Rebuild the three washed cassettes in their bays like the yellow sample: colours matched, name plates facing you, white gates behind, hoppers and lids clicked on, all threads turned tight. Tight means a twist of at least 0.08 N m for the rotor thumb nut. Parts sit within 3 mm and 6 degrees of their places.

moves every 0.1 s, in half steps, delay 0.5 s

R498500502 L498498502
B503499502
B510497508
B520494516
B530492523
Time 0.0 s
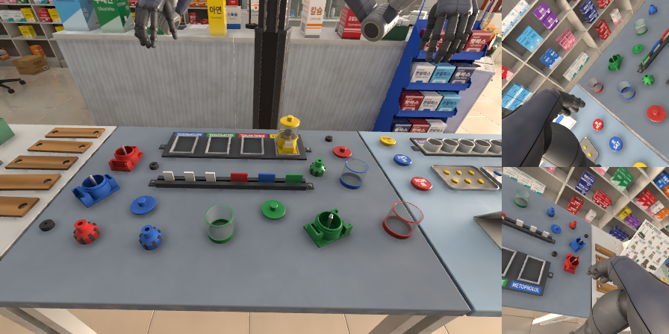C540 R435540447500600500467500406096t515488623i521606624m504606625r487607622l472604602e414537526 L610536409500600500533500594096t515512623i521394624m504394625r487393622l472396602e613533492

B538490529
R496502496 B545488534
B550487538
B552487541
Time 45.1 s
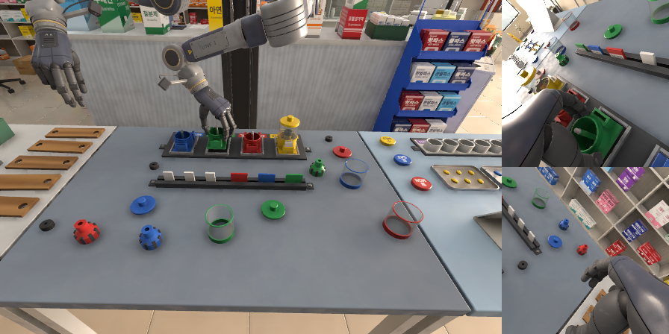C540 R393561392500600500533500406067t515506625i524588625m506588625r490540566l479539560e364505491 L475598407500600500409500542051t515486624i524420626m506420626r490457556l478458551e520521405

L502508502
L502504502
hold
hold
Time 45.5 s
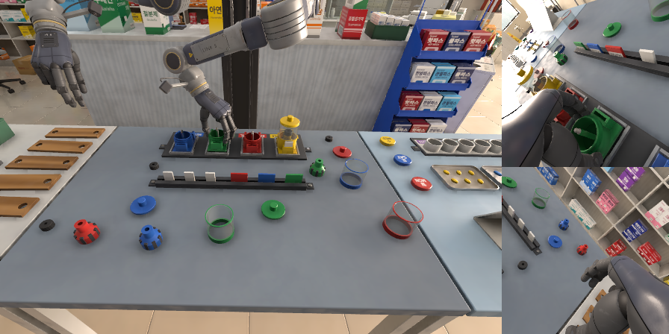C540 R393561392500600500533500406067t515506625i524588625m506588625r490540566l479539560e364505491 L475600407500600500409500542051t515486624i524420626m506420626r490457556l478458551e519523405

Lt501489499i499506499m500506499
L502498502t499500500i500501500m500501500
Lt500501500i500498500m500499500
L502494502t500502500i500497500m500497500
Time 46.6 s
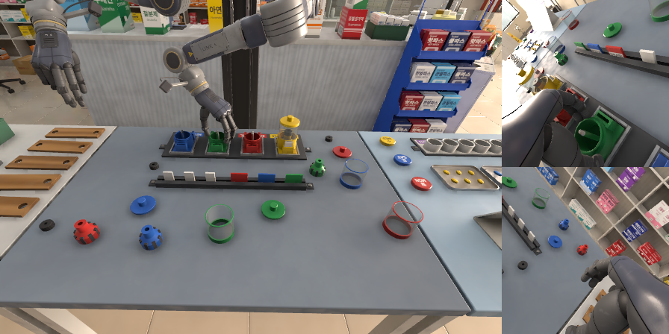C540 R393561392500600500533500406067t515506625i524588625m506588625r490540566l479539560e364506491 L475596407500600500409500542061t515491625i524415626m506415626r490457557l478458551e519518405

L540442488500522500500t500488500i500511500m500512500r500501504e548462484
L556438482500530500500t500489500i500511500m500511500e568448482
L566456478500534500500t500497500i500505500e582456486
L570470476500536500500t500498500i500504500e584458494
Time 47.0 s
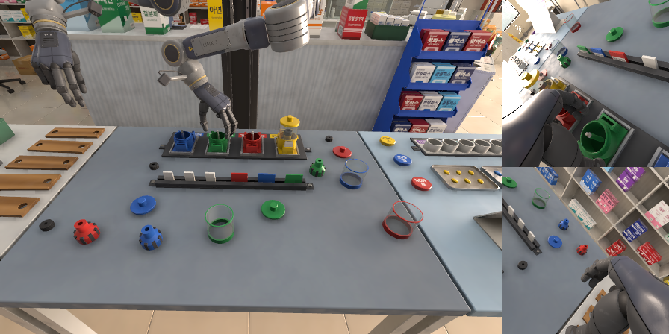C540 R393561392500600500533500406067t515506625i524588625m506588625r490540566l479539560e364506491 L475595407500600500409500542065t515493624i524413626m506413626r490459562l478461556e522526404

L570476476500538500500t500500499m500502500
L570480476500538500500t500493499i499505499m500504499r500500499l500500499
L570482476498536500500t500499500i500501500m500501500r500500501l500500501
L570486476498536500500t500499501i500499500m500499500e602460526
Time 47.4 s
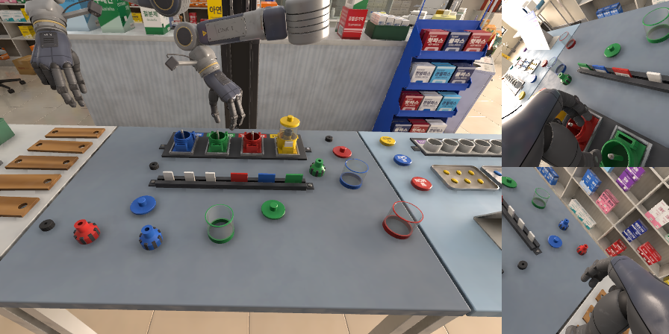C540 R393561392500600500533500406067t515506625i524588625m506588625r490540566l479539560e364506491 L486584403500600500420500560040t515481625i524426626m506426626r490460566l479461559e537517401

L570488476500536500500r500500501l500500501e602460538
L570492476500536500500e604466550
L568494478500538500500e604470560
L570494478500538500500e600472572
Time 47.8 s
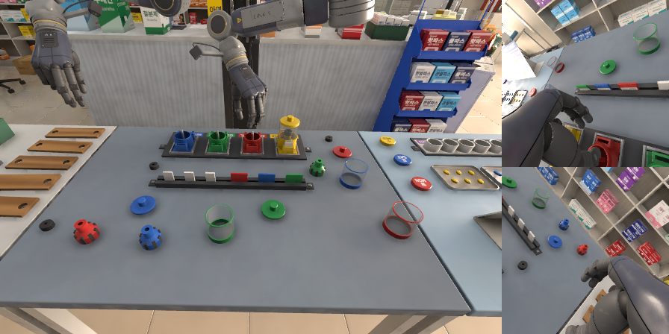C540 R393561392500600500533500406067t515506625i524588625m506588625r490540566l479539560e364506491 L501579397500600500441500581033t515477624i524430625m506430625r490460566l479461559e558509403

L572498476500538500500
L570504476500538500500e594502590
L568506476498536500500e588528594
L568510476498536500500e578538596
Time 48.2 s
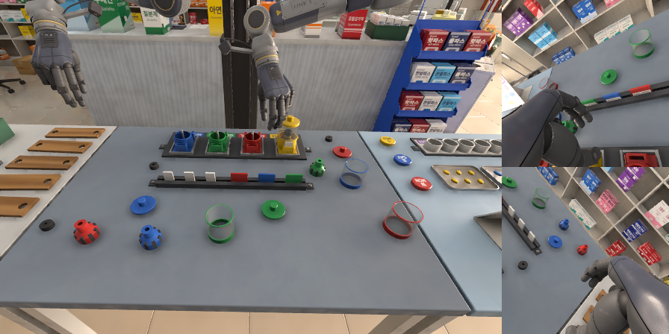C540 R393561392500600500533500406067t515506625i524588625m506588625r490540566l479539560e364506491 L517577391500600500466500594036t515479625i524428625m506428626r490460567l478461560e582501414

L570518476500538500500e556518588
L568532476500536500500
L562546478498534500500
L542550486498524500500
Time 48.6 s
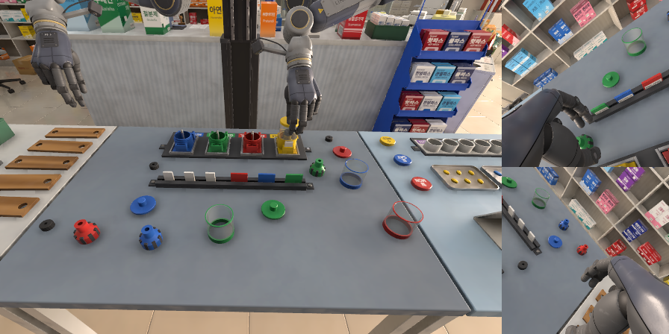C540 R393561392500600500533500406067t515506625i524588625m506588625r490540566l479539560e364506491 L532578386500600500495500600036t515479625i524428625m506428626r490460567l478461560e602501433

L520548494500512500500
L504530500
L500510502
hold
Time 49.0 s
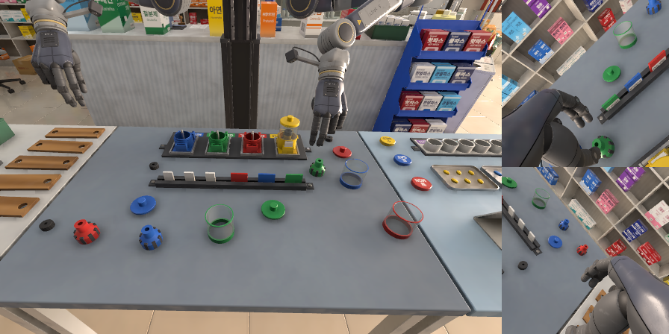C540 R393561392500600500533500406067t515506625i524588625m506588625r490540566l479539560e364506491 L547585380500600500522500598036t515479625i524428625m506428626r490460567l478461560e611503449

hold
hold
hold
hold
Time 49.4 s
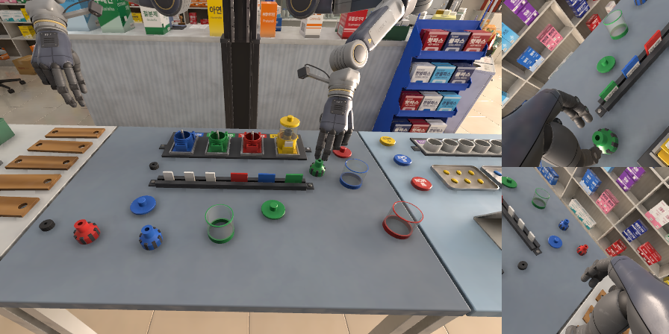C540 R393561392500600500533500406067t515506625i524588625m506588625r490540566l479539560e364506491 L549592379500600500527500596036t515479625i524428625m506428626r490460567l478461560e612507449

L498500502
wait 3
L502510500
L502520500
L502526502e500522496
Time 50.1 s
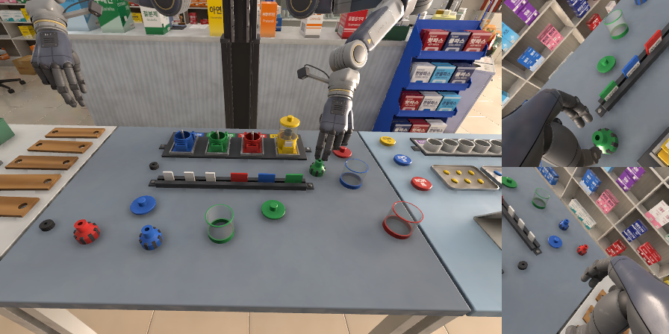C540 R393561392500600500533500406067t515506625i524588625m506588625r490540566l479539560e364506491 L549592379500600500527500596036t515479625i524428625m506428626r490460567l478461560e612508449

L502528502t500495500i500505500m500505500e500522496
L500522502t500494499i500502500m500502499r500500499l500500499e500524498
L500512502t501487497i499505499m500505498r500500497l500500498e502518500
L502506502t500496499i500502499m500502499r500500499l501500500e500506500
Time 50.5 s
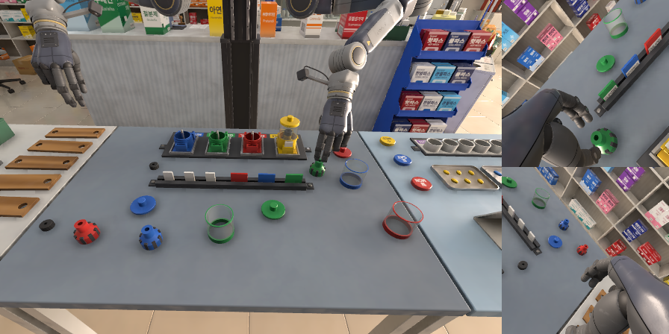C540 R393561392500600500533500406067t515506625i524588625m506588625r490540566l479539560e364506491 L549594379500600500527500596036t515479625i524428625m506428626r490460567l478461560e612510449

Lt500491498i499505499m500505499r500500499l501500499e500502498
Lt499505501i500501500m500500501r500500501l500500501
Lt500499500m500500501l500499500
Lt501493498i500503499m500504499r500500498l500499498
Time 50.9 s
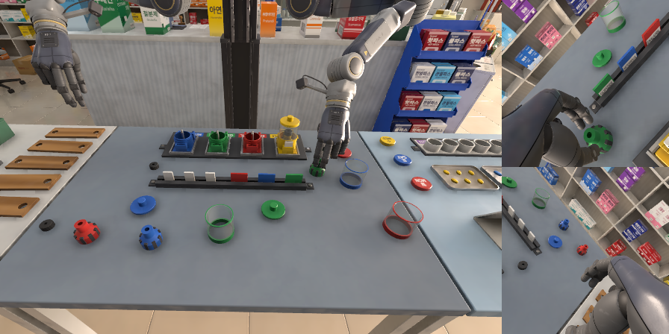C540 R393561392500600500533500406067t515506625i524588625m506588625r490540566l479539560e364506491 L549599379500600500527500596026t515472624i524431625m506431625r490460565l478461559e612515449

Lt502483495i499508498m500508497r500500497
L500498502t500505502i500500501m500502501r500500501l500501501
Lt500501501i500499501m500501500r500500502l500501502
Lt500492497i500502499m500505498r500499500l500500499
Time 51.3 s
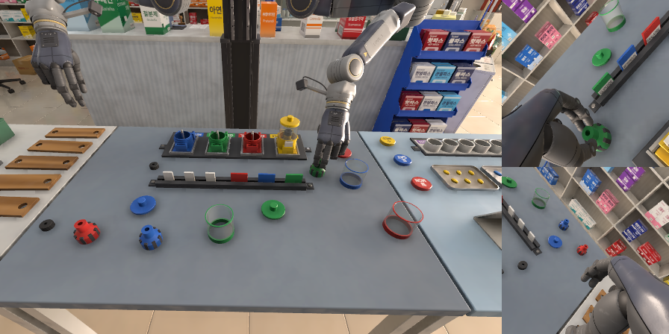C540 R393561392500600500533500406067t515506625i524588625m506588625r490540566l479539560e364506491 L549600379500600500527500596021t515470623i523434625m506433625r490460565l479461559e612515449

Lt501485495i499506498m500507497r500500497l501500497
Lt500493498i500502499m500503499l501499497
Lt500493498i500503499m499505498r500500497l501499498
Lt500492498r500500497l500500498
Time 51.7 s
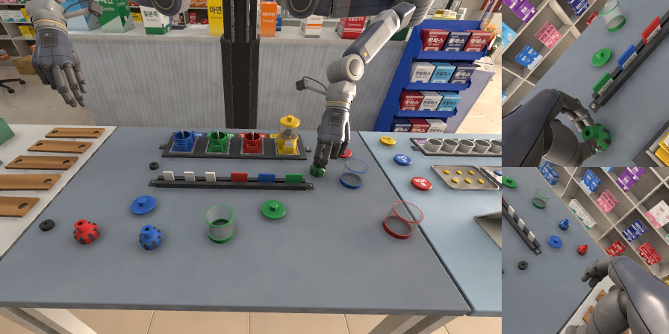C540 R393561392500600500533500406067t515506625i524588625m506588625r490540566l479539560e364506491 L549600379500600500527500596018t516469624i523435625m506435625r490460565l479461559e612515449

Lt500490497i499505499m500507498l500500498
Lt500489497m500507498r500500497l500500498
Ll500499498
L500496502t501487496i500505499m500508497r500499497l500499498
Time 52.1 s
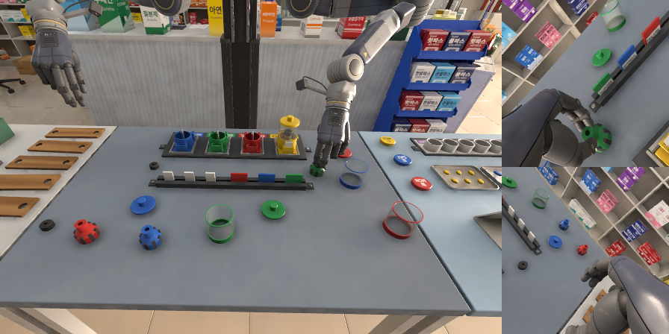C540 R393561392500600500533500406067t515506625i524588625m506588625r490540566l479539560e364506491 L549600379500600500527500596015t516466623i523436624m506436625r490460562l479460556e612515449

L496478504i500506499m500509497e498482498
L486458506t501486496l500499499e498466496
L462448516500502500500t501486495i499506498r499499499l500499499e494468488
L436446528500504500500t501484495i499507498m499510496e488478476
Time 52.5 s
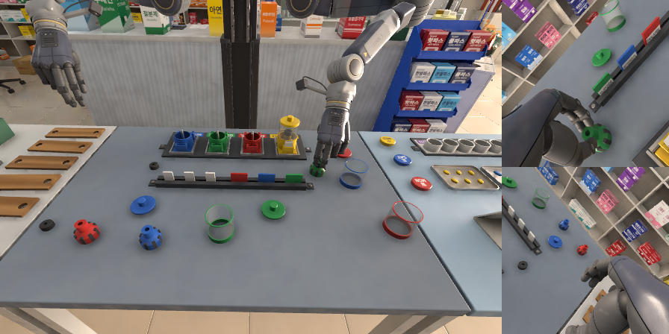C540 R393561392500600500533500406067t515506625i524588625m506588625r490540566l479539560e364506491 L549600379500600500527500596014t516466623i523437624m506436625r491460559l479460553e612515449

L420456534500506500500r499499499e482490462
L412464534500506500500t501483494i499507498m499511496r500498499e478500450
L410472536500506500500t501482493i498508497e470508440
L410478538500506500500e458514432
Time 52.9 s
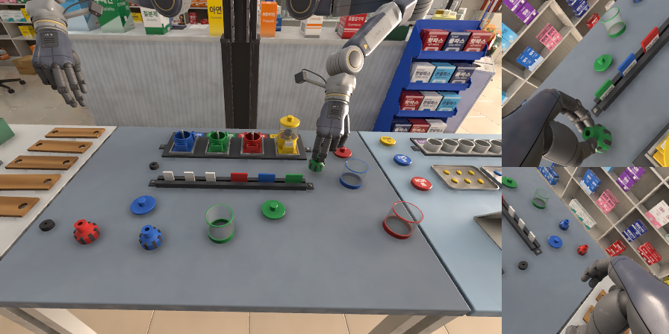C540 R393561392500600500533500406067t515506625i524588625m506588625r490540566l479539560e364506491 L545592380500600500528500596014t516465624i524437625m507436625r490459557l478458551e612509448

L408480538500506500500e450516426
L408482538500506502500e436512424
L408486538500506502500
L406488540500508500500
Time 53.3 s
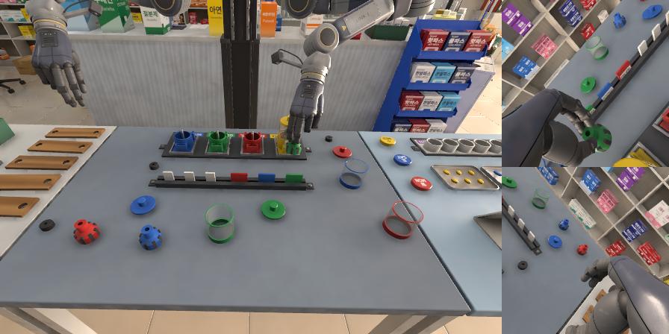C540 R393561392500600500533500406067t515506625i524588625m506588625r490540566l479539560e364506491 L526584388500600500532500595013t516465624i524438625m506437625r490457556l478458551e606509437

L408490540500508500500e404516430
L408494538500506500500e398512436
L410498538500506500500e394510446
L418502536500506500500e404510460
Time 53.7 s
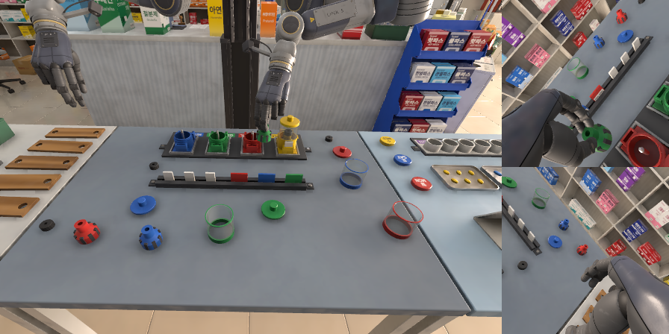C540 R393561392500600500533500406067t515506625i524588625m506588625r490540566l479539560e364506491 L505580396500600500536500593013t516465623i523438624m506437625r490457556l478458551e593512420

L440508526500504502500
L466514516500504502500
L488510508
hold
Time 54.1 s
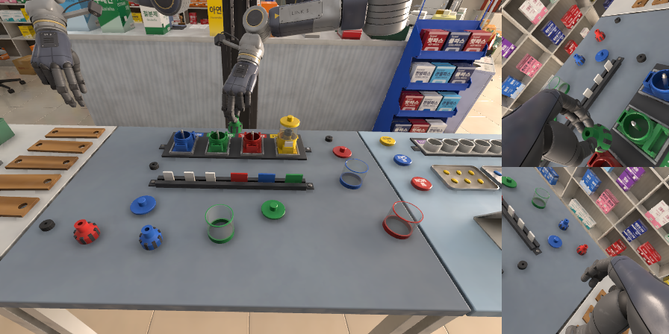C540 R393561392500600500533500406067t515506625i524588625m506588625r490540566l479539560e364506491 L484579404500600500541500591013t516465623i523438624m506437625r490457556l478458551e570515406

L502500502
hold
hold
hold
